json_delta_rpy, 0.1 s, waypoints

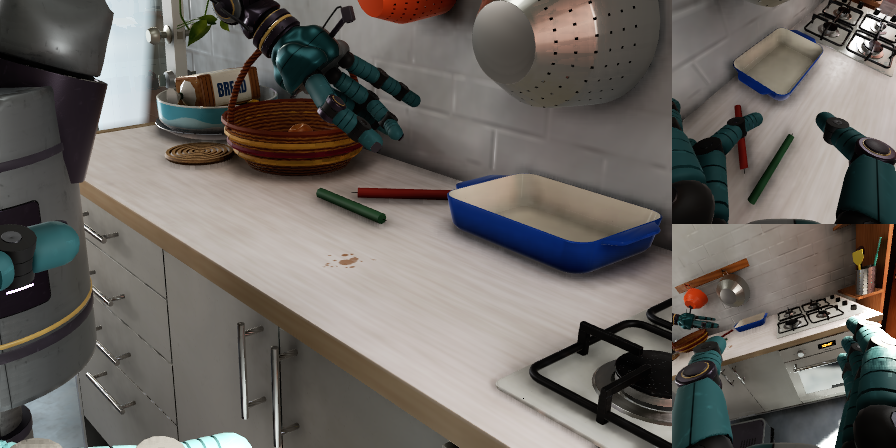R 750 -73 255, 2 100 -7, 95 -4 -30, 202, tips 0 -119 232, 37 116 235, 0 116 235, -37 116 235. L 128 673 155, 70 37 -61, 53 -84 10, 94, tips 0 72 232, 37 -164 207, 0 -50 235, -37 -164 207. Camera 1170 -222 501, -74 57 -35, 61 79 0

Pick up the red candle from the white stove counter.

{"right": {"position": {"x": 0.4, "y": -0.3, "z": -0.1}, "rotation": {"roll": 0.0, "pitch": -0.1, "yaw": 0.0}}, "left": {"position": {"x": -9.6, "y": 28.6, "z": -33.1}, "rotation": {"roll": -5.0, "pitch": 10.9, "yaw": 3.8}, "grip": 0.26, "thumb": {"thumb_x": 0.0, "thumb_y": -21.8, "thumb_z": 0.0}, "index": {"index_x": 0.0, "index_y": -0.3, "index_z": -0.3}, "middle": {"middle_x": 0.0, "middle_y": 21.2, "middle_z": 0.0}, "ring": {"ring_x": 0.0, "ring_y": -0.3, "ring_z": -0.3}}}
